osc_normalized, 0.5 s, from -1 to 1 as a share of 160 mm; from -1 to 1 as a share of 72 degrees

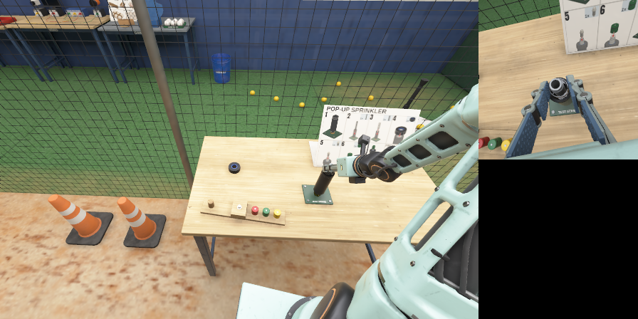R 551 -91 193, 60 16 -79, 26 -96 0, 33. Base. Camera -3 151 777, 66 14 -74, 21 -98 0

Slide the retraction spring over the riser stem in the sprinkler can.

[0.001, -0.001, 0.002, -0.002, 0.007, 0.000, -0.05, 0.000, 0.000, 0.000]
